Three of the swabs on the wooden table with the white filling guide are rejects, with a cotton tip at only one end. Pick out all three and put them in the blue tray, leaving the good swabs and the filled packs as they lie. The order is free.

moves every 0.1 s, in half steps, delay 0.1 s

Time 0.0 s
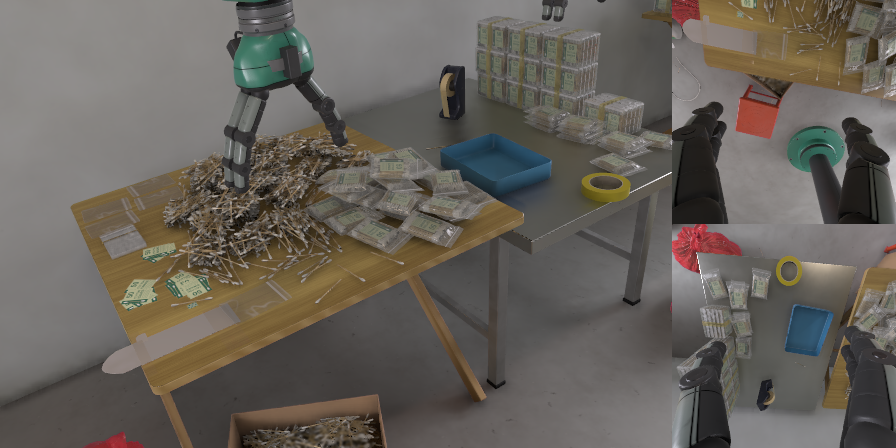C530 R599560527500600500421500439126t500425646i512574647m488574647e623454481 L476568415500600500579500561126t500575645i512426647m488426647e513459381

hold
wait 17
R499500498 L498500497t500499500i500501500m500501500
R487506489t500506500i500494500m500494500 L491500481t500494500i500506500m500506500
R475512476500498500500t500512500i500489500m500489500 L483500463t500488500i500512500m500512500
R462516466i500489500m500489500 L475500446t500488500i500512500m500512500
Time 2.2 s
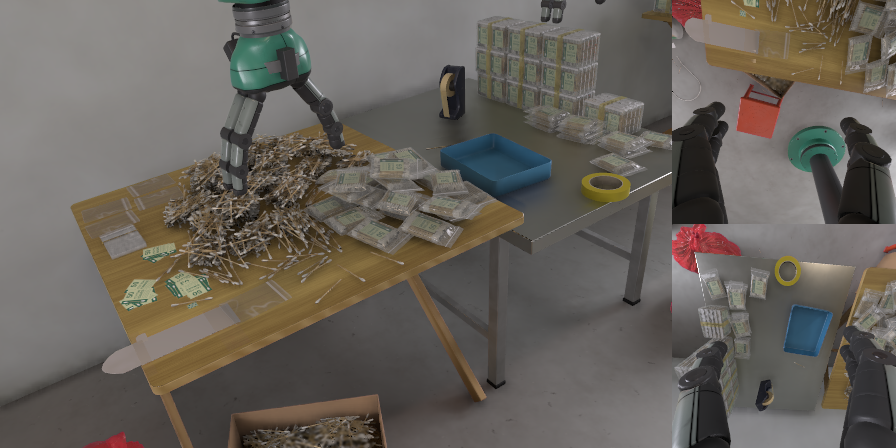C530 R597561525500600500421500438120t500431646i512568647m488568647e621454480 L474568411500600500579500561120t500569646i512432647m488432647e511458378

R455518459500498500500t500510499i500490499m500490499 L473500436t500490500i500511500m500511500
R447522452502496499500t500507500i500489500m500489500 L473500436t500493500i500511500m500511500
R445526449t500506500i500489500m500489500 L473498443t500495500i500511500m500511500
R444526447500498500500t500505500i500488500m500488500 L477498455t500495500i500511500m500511500
R444526447500498500500t500506500i500489499m500489499 L481500464t500494500i500511498m500511498
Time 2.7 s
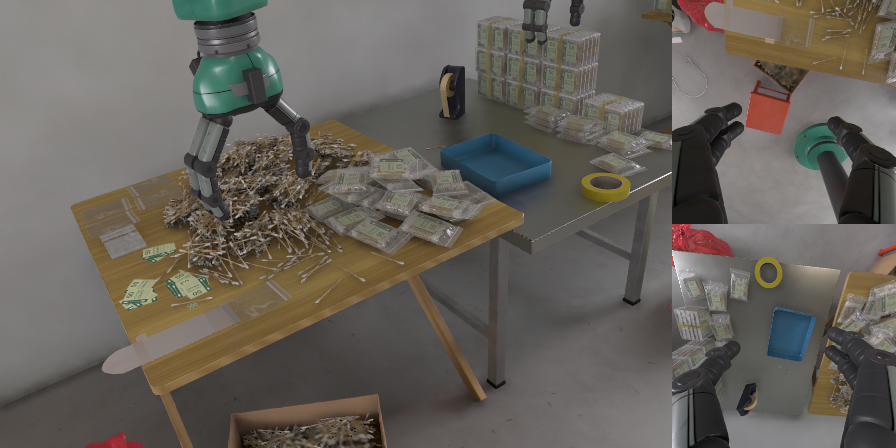C530 R582568511501600501423501437089t500444646i512549647m488549647e611456473 L467568395500600500579500561088t500556646i512451647m488451647e506456368

R441526447500496500500t500507499i500489494m500489494 L490500480t500493500i500511494m500511494
R441526447500496500500t500508500i500488489m500488489 Lt500492500i500512489m500512489
R442526448500496500500t500509499i500487485m500487485 Lt500491499i500513486m500513486
R443524445t500509496i500489489m500489489 Lt500491495i500511489m500511489
R443524445500498500500t500509492i500490494m500490494 Lt500491492i500510494m500510494
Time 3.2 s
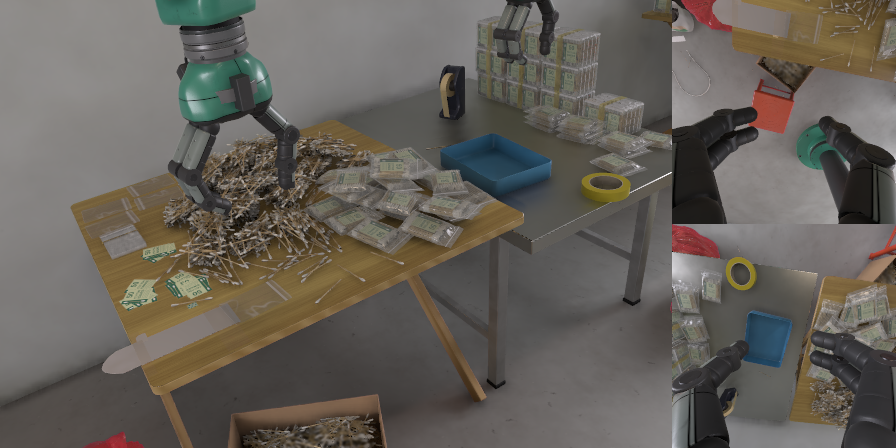C530 R568574499501600501425502434060t500455644i512531633m488531633e597460465 L466568393500600500579500561059t500545645i512469633m488469633e505456366

R443526445500496500500t500509489i500490498m500490498 Lt500491489i500509498m500509498
R443526445t500512487i500489499m500489499 Lt500488487i500506499m500506499
R443526445500498500500t500510491i500495500m500495500 Lt500490491i500505500m500505500
R443528445500496500500t500508495i500495500m500495500 Lt500492495i500505500m500505500
R444528447t500506499 Lt500494499
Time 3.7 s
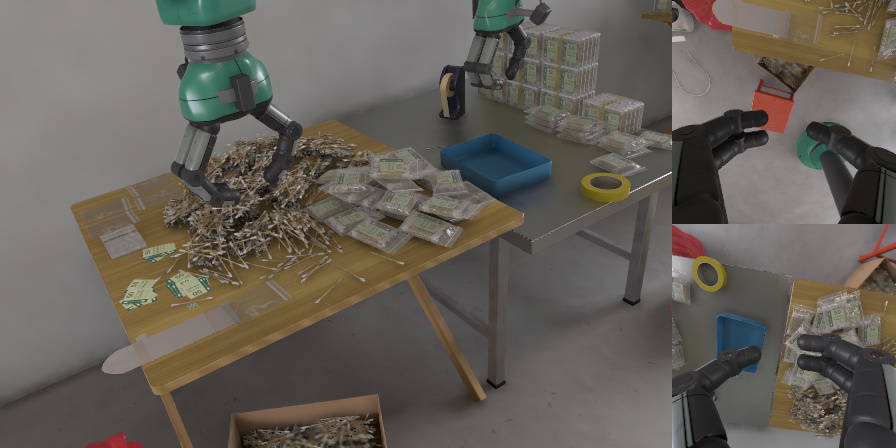C530 R551581483502600502427503432032t500471629i512520631m488520631e584465455 L466568393500600500579500561033t500529629i512479631m488479631e505456366

R442526448500496500500t500506500i500498500m500498500 Lt500494500i500503500m500503500
R439524448t500508500 Lt500492500
R439524448503496500500 Lt500495500i500501500m500501500
R442524448t500501500i500499500m500499500 Lt500496500
R443526445500498500500t500502498i500496498m500496498 Lt500499499i500503499m500503499
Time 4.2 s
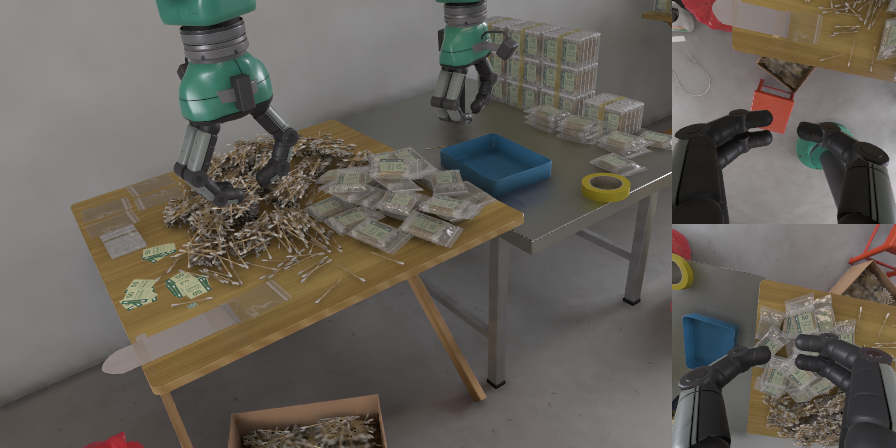C530 R537587470502600503429504430023t500479629i512519631m488519631e572472444 L466568393500600500579500561023t500521630i512481631m488481631e505456366

R444528447500498500500t500499500i500499500m500499500 Lt500499500i500501500m500501500
R445532449500496500500t500503499i500498499m500498499 Lt500499500
R443532450t500501501i500502501m500502501 Li500499500m500499500
R446538450500496500500
R449544451
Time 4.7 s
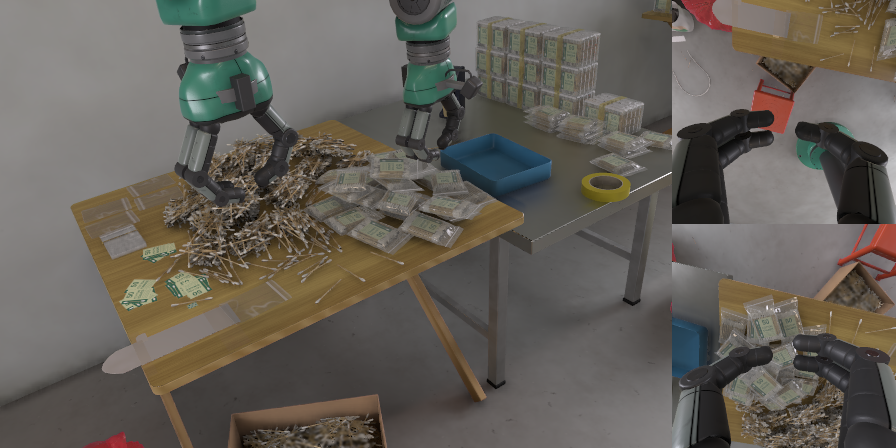C530 R522596456504600503431504428020t500480629i512518630m488518630e561483434 L466568393500600500579500561021t500520630i512482630m488482630e505456366

R451548457501496502500
R456554460
R464560464500498500500
R467554472501498502500
R475552476
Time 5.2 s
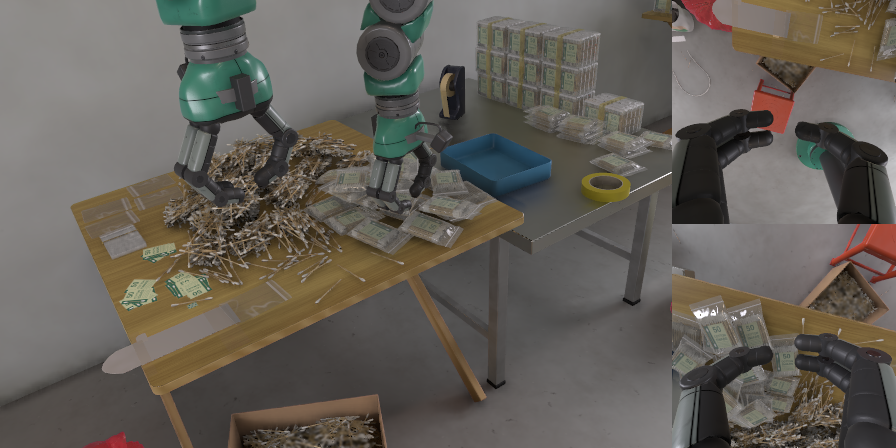C530 R511610446504600503432505426021t500480629i512518631m488518631e554500427 L466568393500600500579500561021t500520630i512482630m488482630e505456366

R476542481501498502500
R481536484
R488530487500498500500
R491514491
hold
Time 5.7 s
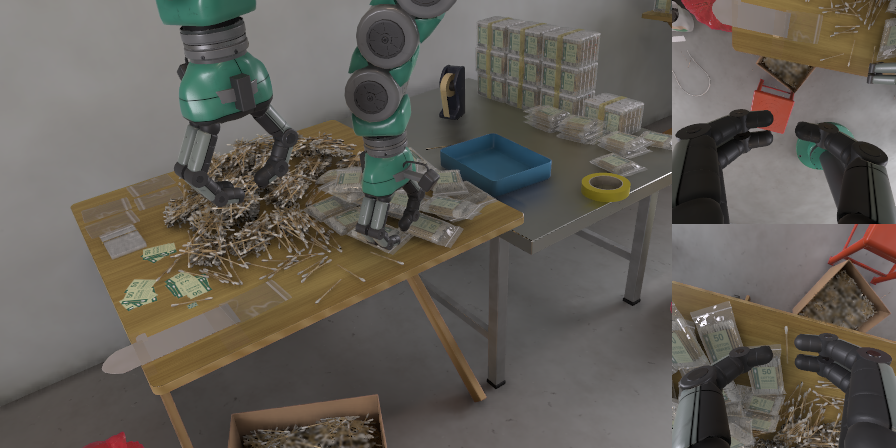C530 R507618442504600504433505426021t500480629i512518631m488518631e552510424 L466568393500600500579500561021t500520630i512482630m488482630e505456366

hold
hold
R500516503t500503500i500497500m500497500
R498532504t500502499i500498499m500498499
R498542504t500508496i500494497m500494497
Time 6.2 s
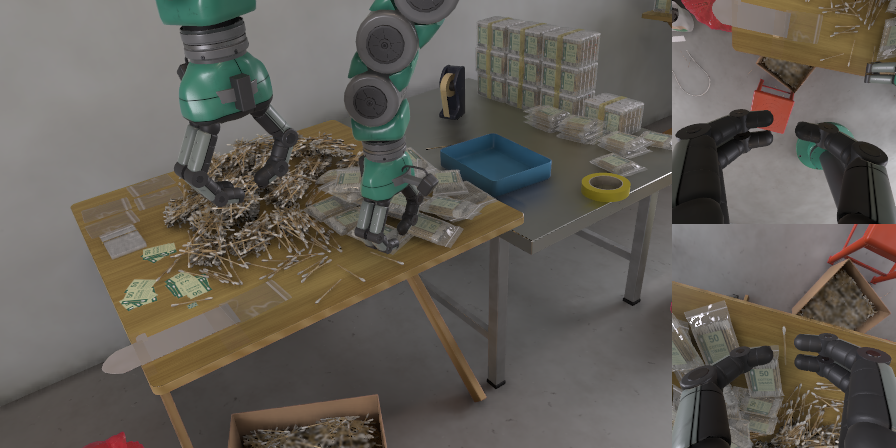C530 R506623443504600504433505426017t500482629i512516630m488516630e552513425 L466568393500600500579500561021t500520630i512482630m488482630e505456366

R500542503t500504500i500497500m500497500
R500534503t500505498i500496498m500496498
R500528503t500498502i500500501m500500501
R500522500t500501500i500498500m500498500
R500516500t500506497i500494498m500494498
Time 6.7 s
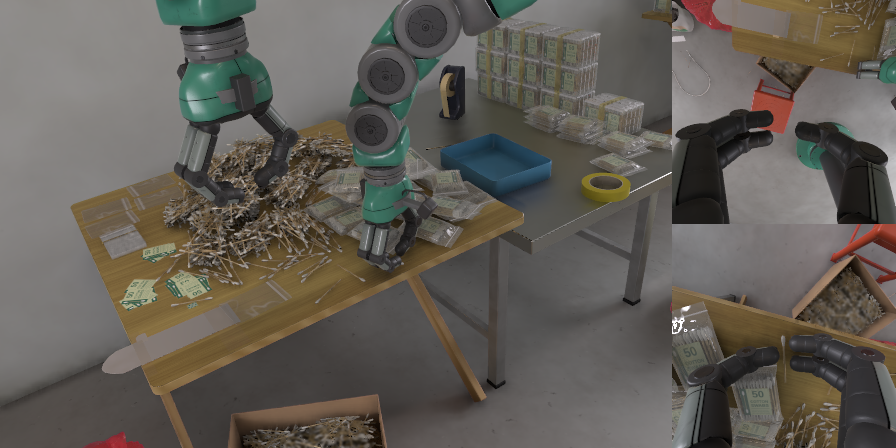C530 R506630443504600504433505426010t500486628i512513629m488513629e552523425 L466568393500600500579500561021t500520630i512482630m488482630e505456366

R500508500t500501500i500499500m500499500
Rt500498502i500502502m500502502
Rm500505503
Ri500505504m500505504
Ri500505503m500505503
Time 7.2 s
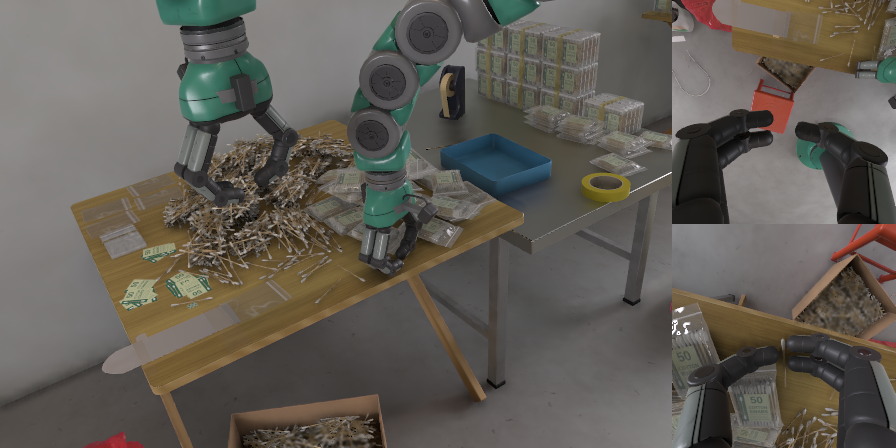C530 R506631443503600504433505426008t500486629i512511629m488512629e553524425 L466568393500600500579500561021t500520630i512482630m488482630e505456366

Ri500505503m500505503
R500506497t500503500i500500502m500500502
Rt500506500i500497501m500497501
Ri500496501m500496501
Rt500504500i500496501m500496501
Rt500504500i500496501m500496501 L500500500
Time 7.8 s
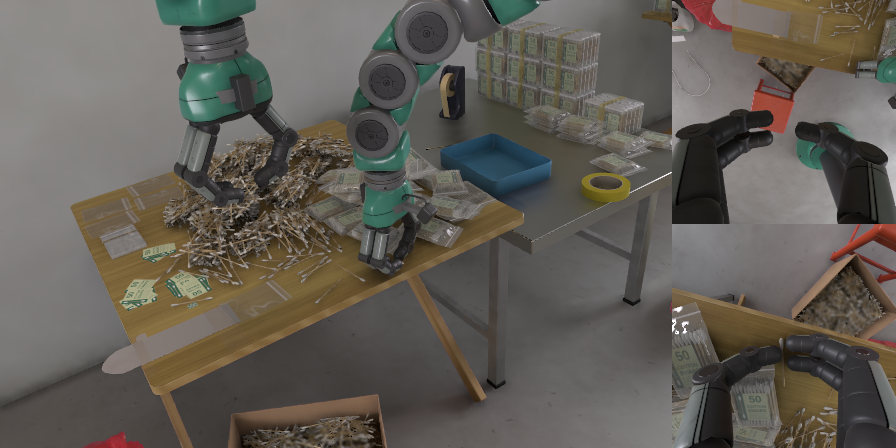C530 R506631443503600504434505425001t500491629i512509630m488509630e552524425 L466568393500600500579500561021t500520630i512482630m488482630e505456366

Ri500496501m500496501
Rt500499500i500501501m500501501
Rt500500498i500500499m500500499
Rt500501498i500499499
R503498500t500502499m500498500
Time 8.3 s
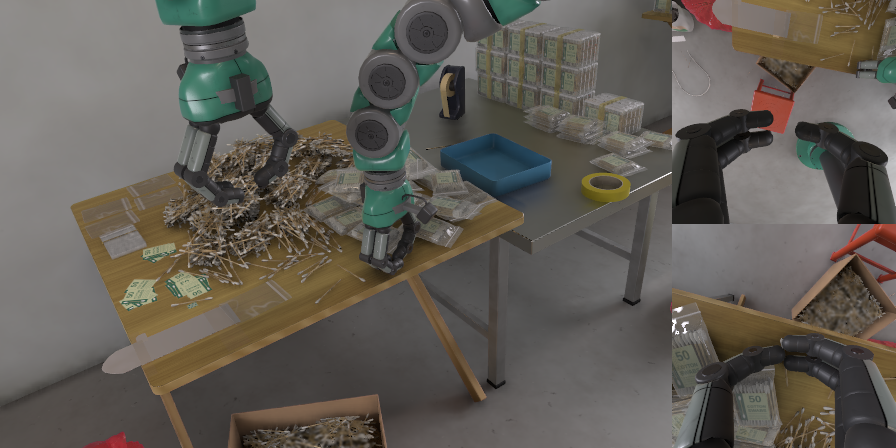C530 R506631443503600504433505426000t500492628i512507629m488507629e552524425 L466568393500600500579500561021t500520630i512482630m488482630e505456366

R503488500
R501478502
R500472500i500498500
R500480500
Rm500499499
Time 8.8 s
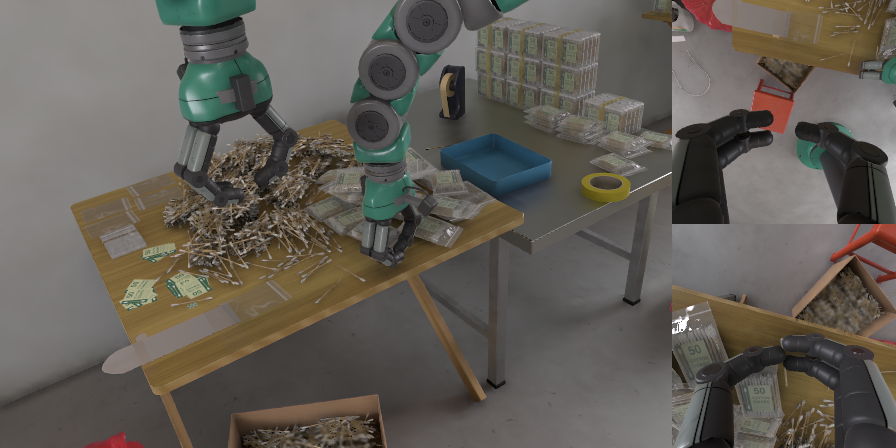C530 R507626443503600504433505426000t500493629i512506630m488506630e552518425 L466568393500600500579500561021t500520630i512482630m488482630e505456366

Rt500502499i500498499
hold
R500494500 L500502503500502500500t500497500i500503500m500503500
R500474500 L503514510500510500500t500499500i500501500m500501500
R501448504500502500500t500501499 L506528518500518500500t500499499
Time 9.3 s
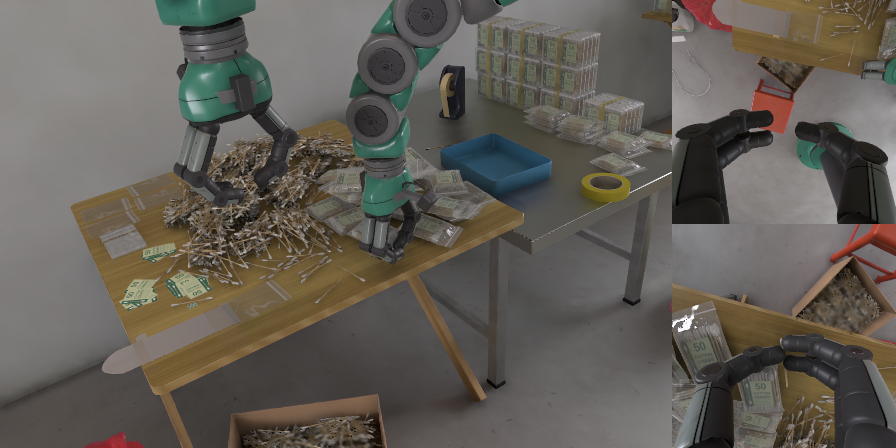C530 R507624443503600504433505426000t500493629i512506630m488506630e552516425 L466569394500600500581500559018t500518630i512483630m488483630e505457367

R510424517500508500500t500501500 L508536521500524500500t500496500i500503500m500503500
R524414529500516500500i500499500 L508536524500526500500t500499500i500501500m500501500
R532408544500522500500 L508538524501528502500t500499500i500502500m500502500
R542416554500524500500 L509540526501528502500
R548432569498524501500i500499499 L511540525500528500500t500499500
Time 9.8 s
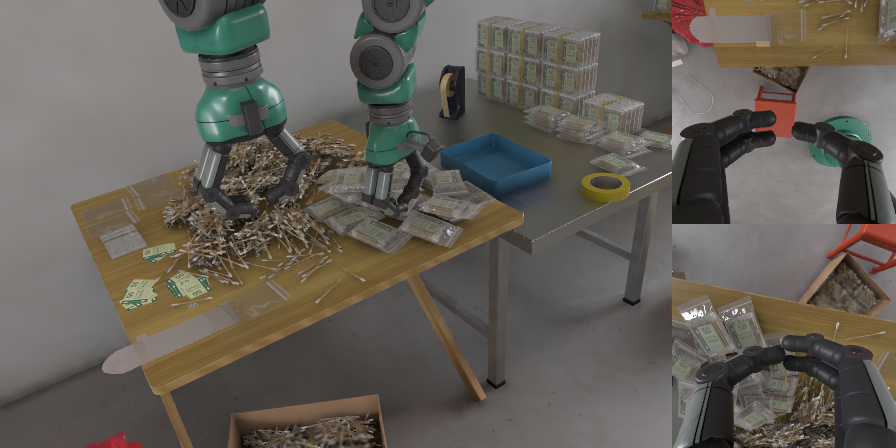C530 R512604450503600504425505434000t500493629i512506630m488506630e556492430 L468578399500600500592500540015t500517629i512485630m488485630e505465373

R560454578497522500500 L509540526500528500500t500501500
R564470587500522500500 L508538524500528500500t500499500i500501500m500501500
R566486590500522500500 L509538523500528500500t500498500
R568496589500522500500 L509540523500528500500t500499500
R569498591500524500500 L511542525500526500500t500499500
